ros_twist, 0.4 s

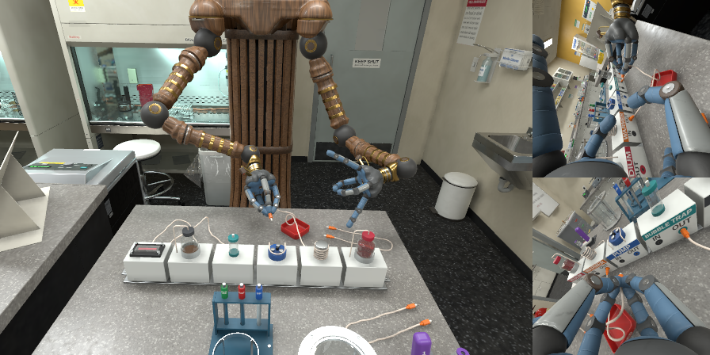R 654 59 137, 85 30 -43, -40 -18 -90, 0, tips 0 -8 177, 8 1 178, 2 12 179, -12 -2 179. L 615 310 207, 21 -94 -27, -94 -12 -32, 35, tips 0 27 162, 146 0 158, 0 -27 163, -145 0 158. Base. Camera 1659 66 812, -88 -2 -47, -3 100 2

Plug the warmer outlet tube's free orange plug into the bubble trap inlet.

right_twist: {linear: {x: 0.041, y: -0.076, z: -0.066}, angular: {x: -0.70, y: -0.01, z: 0.04}}
right_gripper: {position: 0.000}
right_thumb: {thumb_x: 0.000, thumb_y: 0.000, thumb_z: 0.000}
right_index: {index_x: 0.000, index_y: 0.000, index_z: 0.000}
right_middle: {middle_x: 0.000, middle_y: 0.000, middle_z: 0.000}
right_ring: {ring_x: 0.000, ring_y: 0.000, ring_z: 0.000}
left_twist: {linear: {x: 0.000, y: 0.030, z: -0.010}, angular: {x: 0.05, y: 0.66, z: 0.26}}
left_gripper: {position: 0.035}
left_thumb: {thumb_x: 0.000, thumb_y: 0.000, thumb_z: 0.000}
left_index: {index_x: 0.000, index_y: 0.000, index_z: 0.000}
left_middle: {middle_x: 0.000, middle_y: 0.000, middle_z: 0.000}
left_ring: {ring_x: 0.000, ring_y: 0.000, ring_z: 0.000}
cmd_vel: {linear: {x: 0.000, y: 0.000}, angular: {z: 0.000}}
